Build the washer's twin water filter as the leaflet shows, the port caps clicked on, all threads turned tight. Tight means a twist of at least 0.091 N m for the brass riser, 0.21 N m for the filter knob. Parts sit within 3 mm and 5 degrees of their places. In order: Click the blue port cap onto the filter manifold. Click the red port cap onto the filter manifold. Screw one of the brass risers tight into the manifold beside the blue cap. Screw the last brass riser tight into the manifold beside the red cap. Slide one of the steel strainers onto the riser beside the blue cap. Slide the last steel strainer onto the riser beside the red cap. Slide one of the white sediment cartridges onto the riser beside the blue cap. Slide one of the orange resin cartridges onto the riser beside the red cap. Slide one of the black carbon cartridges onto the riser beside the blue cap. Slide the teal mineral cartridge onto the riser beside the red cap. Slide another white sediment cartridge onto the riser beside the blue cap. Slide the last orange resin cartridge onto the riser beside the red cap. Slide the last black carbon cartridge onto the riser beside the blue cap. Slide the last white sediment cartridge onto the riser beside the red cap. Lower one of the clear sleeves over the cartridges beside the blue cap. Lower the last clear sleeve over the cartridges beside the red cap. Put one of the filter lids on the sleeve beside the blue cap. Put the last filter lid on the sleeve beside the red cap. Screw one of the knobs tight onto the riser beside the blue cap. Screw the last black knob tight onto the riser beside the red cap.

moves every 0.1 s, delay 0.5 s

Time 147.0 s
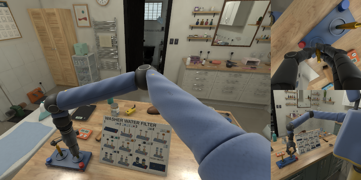C530 R409669357500600500442500581001t500489675i515510676m485515677e511555376

R500499500500474500500t500498500i500502500m500502500
R500499500501463500500t500497500i500503500m500503500e493478497
R501500500501456500500t500497500i500504500m500504500
R500497501501453500500t500497500m500503500
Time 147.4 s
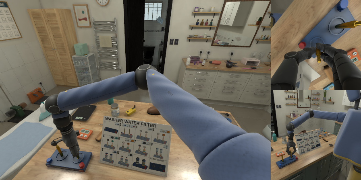C530 R409670357500600500440500580001t500489675i515510676m485515677e511555376

R500498501500452500500e493481495
R499499501500454500500t500497500i500502500m500499500
R499498500500457500500t500496501i500502501m500499501
R499497500500459500500i500503501e495491497
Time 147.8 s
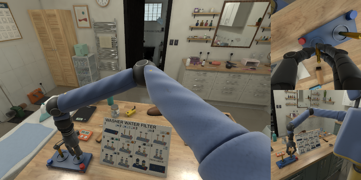C530 R409672358500600500411500546006t500486676i515513677m485517677e508546375

R498500500500456500500
R498500501501452500500t500499500
R498498500501450500500t500499500
R498499499500450500500e487481491
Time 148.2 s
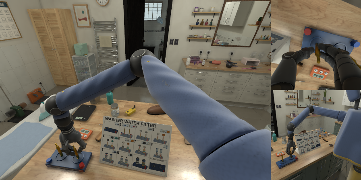C530 R409669359500600500403500477012t500483676i515516677m485519677e505535373

R497499500500450500500
R497498499501450500500e485481489
R497498499501449500500e485479488
R497499498500448500500
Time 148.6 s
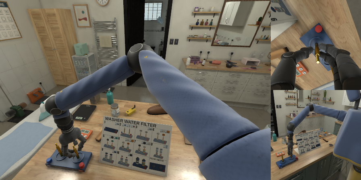C530 R409669359500600500440500420015t500480676i515518678m485519678e502529371

R497499497500448500500e484480486
R498499497500448500500
R499499497500448500500e482480483
R498499497500448501500t500501500i500500501m500498500
